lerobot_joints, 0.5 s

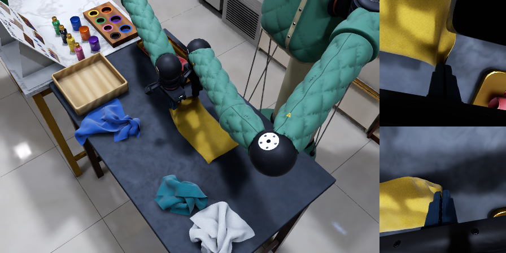R joints 76 36 -97 117 -105 82 77, 608 -44 66, -5 0 -100, 11 -99 -1, 2. L joints 78 24 -103 125 68 -83 111, 503 -56 66, 5 1 -100, 12 -99 0, 2. Torso joints 725. Base. Camera 992 712 1104, -30 -50 -81, -86 51 0
{"right_j1.pos": 76.3, "right_j2.pos": 35.9, "right_j3.pos": -97.1, "right_j4.pos": 117.3, "right_j5.pos": -104.6, "right_j6.pos": 82.2, "right_j7.pos": 76.5, "right_grip.pos": 2, "left_j1.pos": 78.4, "left_j2.pos": 23.8, "left_j3.pos": -103.5, "left_j4.pos": 125.1, "left_j5.pos": 67.5, "left_j6.pos": -83.0, "left_j7.pos": 111.1, "left_grip.pos": 2, "t1.pos": 724.7, "forward.pos": 0.0, "left.pos": 0.0, "turn_left.pos": 0.0}

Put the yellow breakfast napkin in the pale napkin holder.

{"right_j1.pos": 81.5, "right_j2.pos": 36.6, "right_j3.pos": -93.2, "right_j4.pos": 119.2, "right_j5.pos": -96.8, "right_j6.pos": 86.9, "right_j7.pos": 79.3, "right_grip.pos": 4, "left_j1.pos": 84.0, "left_j2.pos": 24.9, "left_j3.pos": -98.3, "left_j4.pos": 128.5, "left_j5.pos": 75.1, "left_j6.pos": -86.1, "left_j7.pos": 108.5, "left_grip.pos": 0, "t1.pos": 726.0, "forward.pos": 0.0, "left.pos": 0.0, "turn_left.pos": 0.0}
